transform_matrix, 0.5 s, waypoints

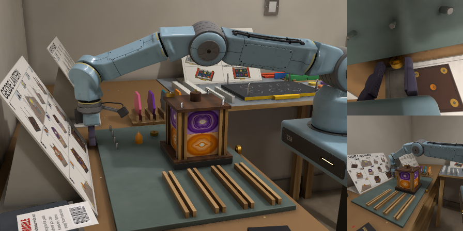R 761 -137 23, 0 0 -100, 1 100 0, 38. Base. Camera 806 905 406, -25 -92 -29, -97 26 0
matrix: -1.000 0.007 -0.001 0.761 0.007 1.000 0.000 -0.137 0.001 0.000 -1.000 0.023; gripper: 0.038
base: 0.000 0.000 0.000

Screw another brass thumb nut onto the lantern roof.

matrix: -1.000 0.011 -0.002 0.761 0.011 1.000 -0.004 -0.138 0.001 -0.004 -1.000 0.019; gripper: 0.000
